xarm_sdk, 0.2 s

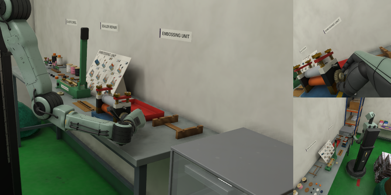R 457 256 64, -74 57 -35, 51 82 26, 20, tips 15 29 148, 20 82 150, 8 54 76, -14 52 68. Base. Camera 1111 -931 534, -41 87 -26, 90 43 3
arm.set_servo_cartesian([457.2, 255.7, 64.5, 143.4, -63.9, -178.2])
arm.set_gripper_position(147)
arm.move_thumb(15.3, 28.8, 148.0)
arm.move_index(20.0, 81.6, 149.6)
arm.move_middle(8.0, 54.3, 75.9)
arm.move_ring(-13.8, 51.8, 67.6)
base.move(0.0, 0.0, 0.0)

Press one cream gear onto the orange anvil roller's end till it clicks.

arm.set_servo_cartesian([449.8, 259.9, 64.4, 142.7, -63.9, -176.3])
arm.set_gripper_position(36)
arm.move_thumb(23.1, 68.4, 133.6)
arm.move_index(27.2, 43.3, 134.1)
arm.move_ring(-13.8, 51.9, 67.6)
base.move(-0.3, 0.0, 0.1)
